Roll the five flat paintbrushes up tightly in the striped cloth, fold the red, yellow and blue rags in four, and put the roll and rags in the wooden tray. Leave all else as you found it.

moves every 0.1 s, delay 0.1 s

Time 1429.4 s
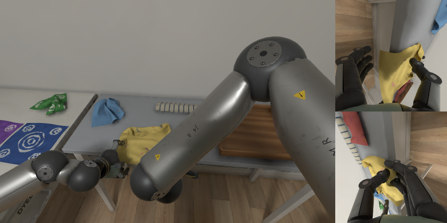C541 R501635337499569572489572431000t500491645i523494644m500507649r477494644e543530311 L456641346511570571499429570087t500553645i523448647m500448646r477449647e376601264

L503500515
L502499510
L502499505
hold
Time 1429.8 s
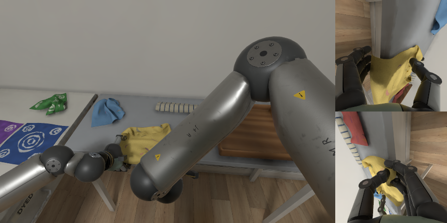C541 R501635337499569572489572431000t500491645i523494644m500507649r477494644e543530311 L456642352511569571499429570087t500553645i523448647m500448646r477449647e379603266

hold
L500498499
hold
hold
L501497499
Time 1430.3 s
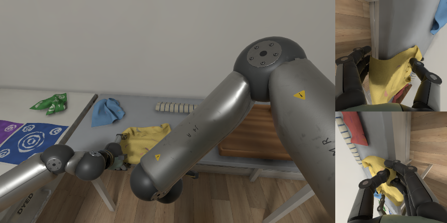C541 R501635337499569572489572431000t500491645i523494644m500507649r477494644e543530311 L456642353511569571499428570087t500553645i523448647m500448646r477449647e379603267

L501494498
L501489496
L500485494
L500482493
